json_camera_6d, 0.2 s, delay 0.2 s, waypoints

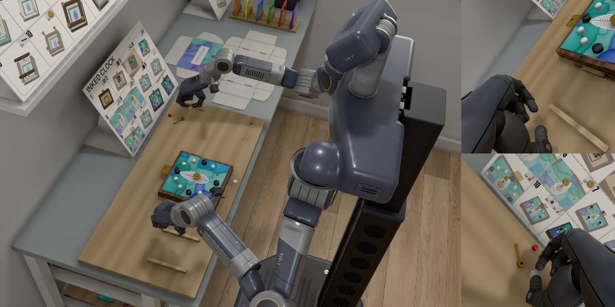R -147 -169 1840, -6 67 74, -100 -6 -3, 2, tips 18 34 107, 19 57 108, 7 45 63, -10 42 56, -22 42 51. L -169 212 1465, -6 67 74, 73 54 -43, 10, tips 17 -29 107, 18 -65 107, 7 -43 74, -10 -40 66, -22 -39 59. Base. Camera 1330, 6 -67 -74
{"right": {"position": [-0.147, -0.169, 1.840], "rotation": [-0.028, 0.741, -0.671, -0.998, -0.062, -0.028], "gripper": 0.002, "thumb": [0.018, 0.034, 0.107], "index": [0.019, 0.057, 0.108], "middle": [0.007, 0.045, 0.063], "ring": [-0.010, 0.042, 0.056], "little": [-0.022, 0.042, 0.051]}, "left": {"position": [-0.169, 0.212, 1.465], "rotation": [0.682, -0.513, 0.521, 0.729, 0.536, -0.426], "gripper": 0.010, "thumb": [0.017, -0.029, 0.107], "index": [0.018, -0.065, 0.107], "middle": [0.007, -0.043, 0.074], "ring": [-0.010, -0.040, 0.066], "little": [-0.022, -0.039, 0.059]}, "base": [0.000, 0.000, 0.000]}

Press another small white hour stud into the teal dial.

{"right": {"position": [-0.116, -0.104, 1.776], "rotation": [0.078, 0.742, -0.666, -0.995, 0.020, -0.095], "gripper": 0.000, "thumb": [0.020, 0.041, 0.103], "index": [0.019, 0.051, 0.104], "middle": [0.007, 0.045, 0.063], "ring": [-0.010, 0.044, 0.056], "little": [-0.022, 0.042, 0.051]}, "left": {"position": [-0.170, 0.213, 1.465], "rotation": [0.682, -0.514, 0.520, 0.729, 0.536, -0.426], "gripper": 0.010, "thumb": [0.017, -0.028, 0.106], "index": [0.017, -0.065, 0.107], "middle": [0.007, -0.043, 0.074], "ring": [-0.010, -0.040, 0.066], "little": [-0.022, -0.039, 0.059]}, "base": [0.001, 0.000, 0.000]}
